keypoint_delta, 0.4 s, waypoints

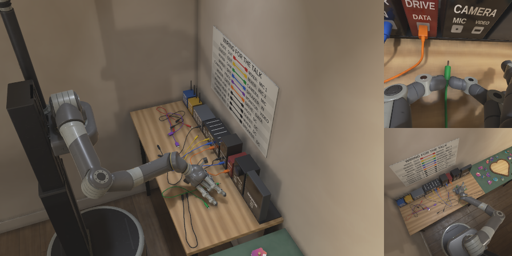R 99 1361 1185, 73 68 8, 22 -13 -97, 4, tips 0 -16 159, 30 103 172, 0 11 161, -30 114 165. Base. Camera 1382, -1 64 77, 100 1 0

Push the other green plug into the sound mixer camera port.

R483443557501499497499500506t500512492i500490505m500481487r500488508 B500500500
